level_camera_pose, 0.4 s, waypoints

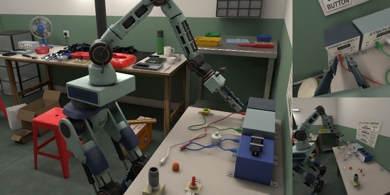R 418 503 1163, 67 66 -34, -47 1 -88, 30. Camera 1359, -1 36 93, 100 2 0
R604626541567566466453501412030

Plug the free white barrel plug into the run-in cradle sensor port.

R579623523546566440420502440030
